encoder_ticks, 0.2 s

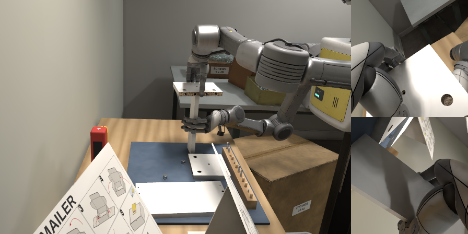R joints 0 19 -11 113 -129 19 59, 606 -142 127, 99 -16 4, 16 99 1, 23, tips 15 27 131, 25 72 133, 7 61 133, -10 69 129. L joints 90 35 -68 103 100 -56 -1, 565 -120 274, -4 -2 -100, -5 100 -2, 104, tips 8 19 128, 25 -124 128, 6 -123 129, -11 -123 127. Torso joints 683. Base. Camera 805 1023 590, -13 -93 -35, -99 12 6
2049,2259,1922,3334,584,2262,2717,23,15,27,131,25,72,133,7,61,133,-10,69,129,3074,2452,1275,3225,3180,1411,2040,104,8,19,128,25,-124,128,6,-123,129,-11,-123,127,683,0,0,2048

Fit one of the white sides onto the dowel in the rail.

2049,2259,1920,3334,581,2260,2715,8,8,66,116,24,58,129,6,55,132,-10,63,127,3074,2451,1274,3221,3183,1407,2036,104,5,2,132,25,-118,131,6,-117,130,-11,-118,129,683,0,0,2048
